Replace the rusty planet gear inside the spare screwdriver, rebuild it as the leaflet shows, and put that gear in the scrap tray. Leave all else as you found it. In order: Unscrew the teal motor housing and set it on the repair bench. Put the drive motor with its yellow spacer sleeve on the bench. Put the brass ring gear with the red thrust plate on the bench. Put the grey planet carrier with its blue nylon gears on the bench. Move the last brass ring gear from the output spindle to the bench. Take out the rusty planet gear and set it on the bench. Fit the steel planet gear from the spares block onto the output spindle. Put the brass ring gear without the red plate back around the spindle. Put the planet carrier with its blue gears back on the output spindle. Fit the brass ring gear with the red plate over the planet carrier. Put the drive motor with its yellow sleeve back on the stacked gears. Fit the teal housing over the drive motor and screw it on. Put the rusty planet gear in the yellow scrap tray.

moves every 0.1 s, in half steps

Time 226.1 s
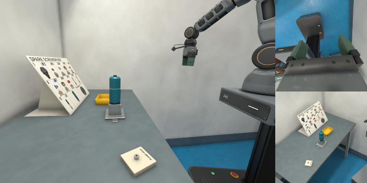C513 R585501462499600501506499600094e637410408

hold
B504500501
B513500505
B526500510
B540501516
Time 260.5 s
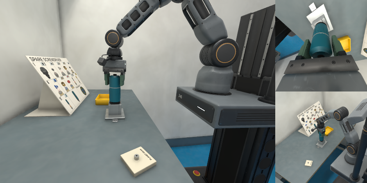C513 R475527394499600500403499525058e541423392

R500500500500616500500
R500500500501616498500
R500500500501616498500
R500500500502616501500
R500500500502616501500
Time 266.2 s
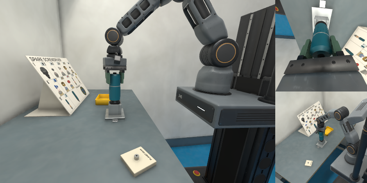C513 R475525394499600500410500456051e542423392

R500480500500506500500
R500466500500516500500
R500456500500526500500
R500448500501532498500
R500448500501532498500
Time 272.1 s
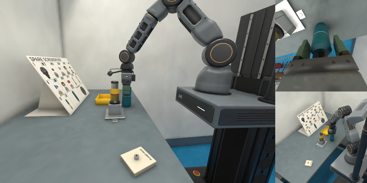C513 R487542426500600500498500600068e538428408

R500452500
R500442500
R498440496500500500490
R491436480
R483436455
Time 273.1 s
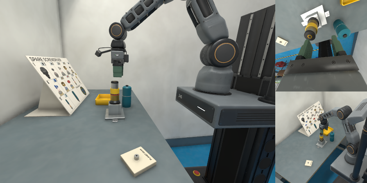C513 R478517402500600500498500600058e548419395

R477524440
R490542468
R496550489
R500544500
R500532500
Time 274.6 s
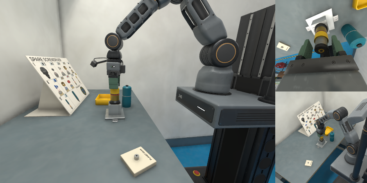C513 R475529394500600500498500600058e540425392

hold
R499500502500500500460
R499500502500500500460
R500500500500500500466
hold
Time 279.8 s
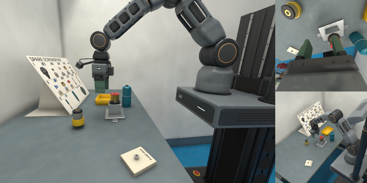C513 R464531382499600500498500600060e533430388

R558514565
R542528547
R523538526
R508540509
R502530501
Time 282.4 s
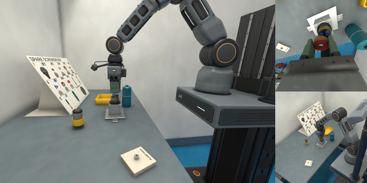C513 R477533389500600500498500600041e539425391

R531514424
R536534415
R533544418
R532554423
R530560429
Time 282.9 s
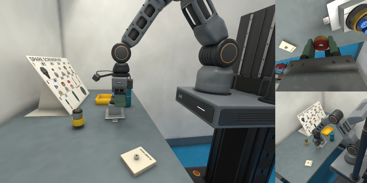C513 R486544368500600501498499600041e538427381

R528568437
R523574447
R515570466
R508560481
R502538494
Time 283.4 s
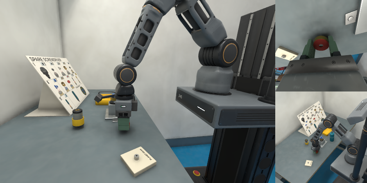C513 R491561358500600500498500600041e530437372

R501522498
R500510500
R500506500
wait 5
R502500501500500500513
hold
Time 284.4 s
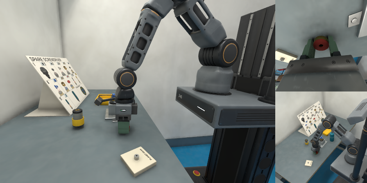C513 R491563358500600500498500600041e529439371

hold
hold
hold
hold
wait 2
R500480500
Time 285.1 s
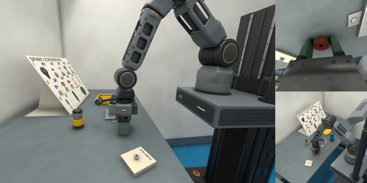C513 R491563358500600500498500600054e529439371

R499456502500500500484
R494428513
R486414530
R478414552
R472424570
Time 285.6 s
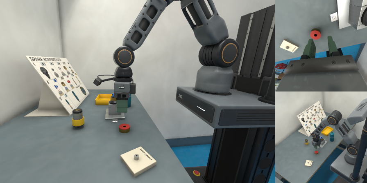C513 R487543366500600500498500600038e537428378

R464438585
R461450592
R458464595
R461478592
R469498573
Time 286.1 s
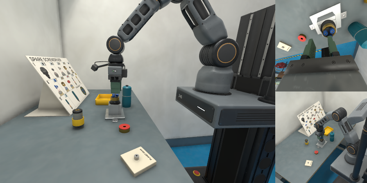C513 R477533390500600500498500600038e539425389

R481512549
R491516524
R496512507
hold
hold
R500500500
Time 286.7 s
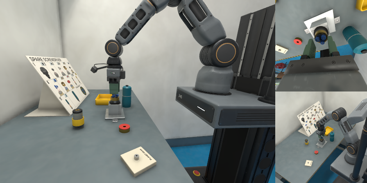C513 R475536394500600500498500600038e536427392

hold
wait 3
R500502500500496500500
R500504500500484500500
R500506500500476500500
R500506500500474500500
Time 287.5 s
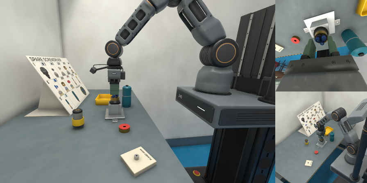C513 R475537394500600500486500599038e536428392

R500506500500480500500
R500508500
R500512500
R500512500
R500512500
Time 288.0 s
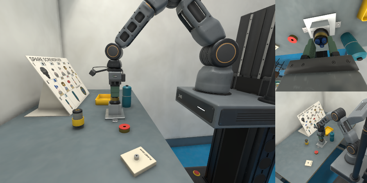C513 R475540394500600501480499598038e535429392

R500510500
R500510500
R500508500
R500506500
R500500500
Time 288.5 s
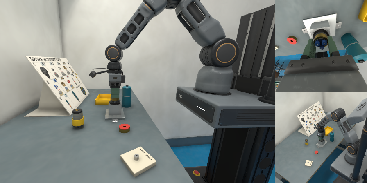C513 R475541394500600500480500598038e534430392

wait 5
R500500500500500500496
hold
hold
hold
hold
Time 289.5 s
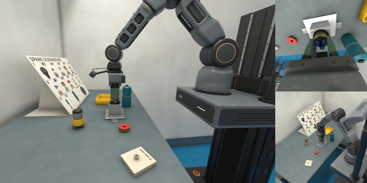C513 R475541394500600501480499598034e534430392

R499500502500500500496
hold
R500500500500500500496
hold
R500500500500500500496
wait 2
R500484500
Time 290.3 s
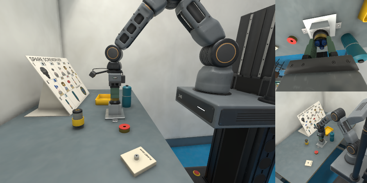C513 R475541394500600501480499598032e534430392

R500468497
R498464480500502500500
R494476459500506500500
R490498433500508500500
R487522415500510500500
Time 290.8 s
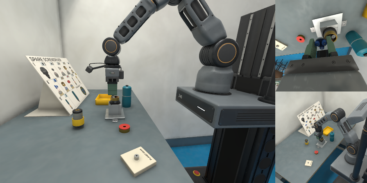C513 R474536384500600501484499599032e536428389

R488544407500512500500
R487558412498512499500
R488570423498512499500
R491578436499512502500
R494574459499510502500
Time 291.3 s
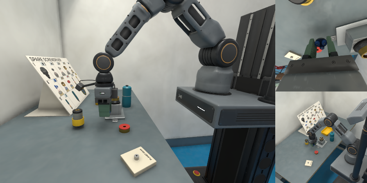C513 R471551365501600500494500600032e527439377

R498566477499508502500
R498546490499506502500
R500526497
R500510500
R500506503
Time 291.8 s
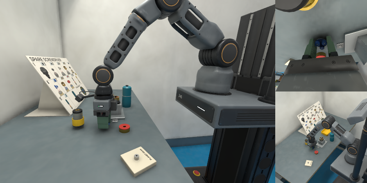C513 R471562362500600500499500600032e523446375

hold
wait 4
R500502500501500498516
hold
R500502500500500500500
hold
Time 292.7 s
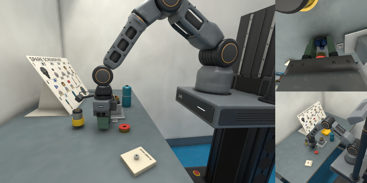C513 R471562362500600500499500600033e522446375

hold
hold
hold
hold
R500478500
R500456503500500500512
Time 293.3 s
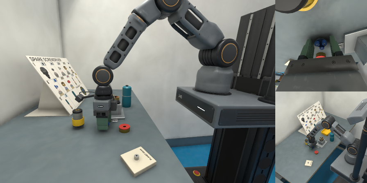C513 R471561362500600500499500600048e523445375

R503428515
R506414533
R508412560
R513428583
R514446599
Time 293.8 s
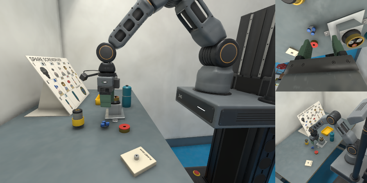C513 R472541373500600500499500600060e532432383

R515466605
R513496591
R510520573
R507534539
R501532514
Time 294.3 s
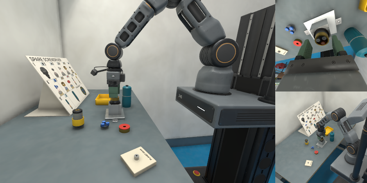C513 R475540394500600500499500600060e534429393

R500522500
R500514500
R500506500
hold
hold
R500500500500500500460
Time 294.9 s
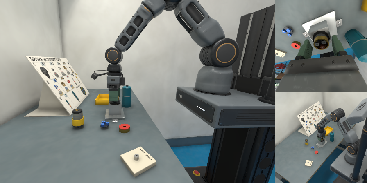C513 R475544394500600500499500600060e532431393

R500500500500500500460
R500500500500500500460
R500500500500500500460
R500500500500500500460
R500500500500500500460
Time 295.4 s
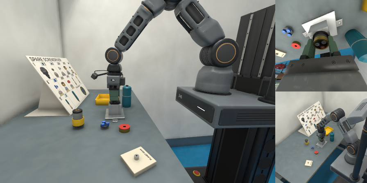C513 R475544394500600500499500600041e532431393

hold
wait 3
R500480500
R503460500
R516454493
R532466483
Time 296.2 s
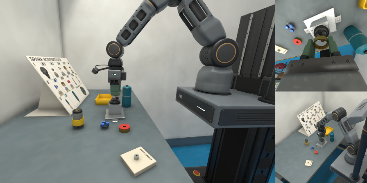C513 R476537394500600500499500600041e536427392

R555494470
R573522461
R578548458
R571560460
R562574468
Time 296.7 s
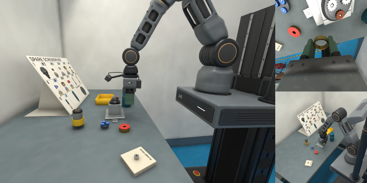C513 R494544384500600500499500600041e541424388

R550578474
R535576482
R519564490
R508544496
R501524498
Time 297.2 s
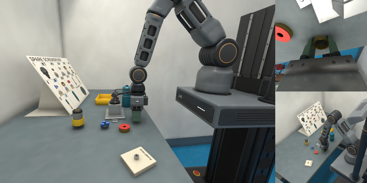C513 R502562380500600500499500600041e531432384

R500512500
R500506500
hold
hold
hold
hold
hold
R500502500500500500513
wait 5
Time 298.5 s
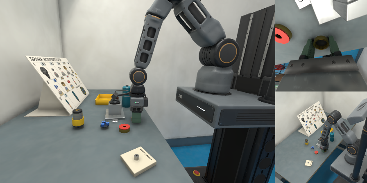C513 R502563380500600500499500600049e530434384

hold
hold
hold
hold
R499482502
R497460503500500500470
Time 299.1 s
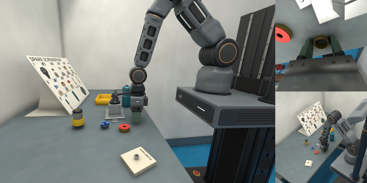C513 R502561380500600500499500600054e531433384

R488436508500496500500
R476422517500490500500
R458416530500488500500
R443424541500488500500
R432442548500488500500
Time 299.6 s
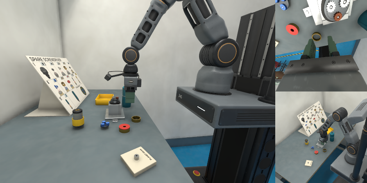C513 R494543386500600500491500600038e541423389

R431458550500490500500
R444480540501492498500
R462498528
R480508515500498500500
R492510506
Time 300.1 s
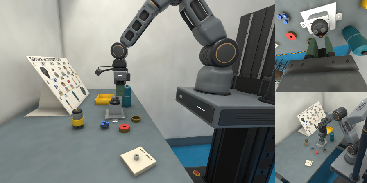C513 R481539395500600500485500599024e538426393

hold
hold
hold
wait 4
R500510500
R502520501
